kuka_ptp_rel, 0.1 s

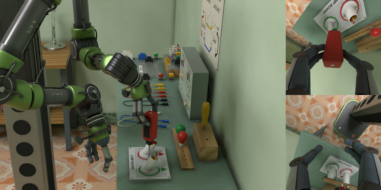R joints -42 -49 120 -40 -81 -72, 160 -243 115, 0 0 -100, -57 82 0, 56, tips 0 -37 145, 12 36 146, -12 36 147. L joints -66 -3 105 -45 -97 -65, 341 -120 213, 29 -27 -92, 67 75 -1, 35, tips 0 26 145, 12 -26 146, -12 -26 146. Torso joints 816. Base. Camera 227 -1395 906, 6 91 -42, 100 -6 1

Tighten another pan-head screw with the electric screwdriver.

R: GRIP(56.3)
L: PTP_REL {A1 -0.21, A2 0.48, A3 -0.14, A4 -0.15, A5 -1.40, A6 0.71}
L: GRIP(20.6)
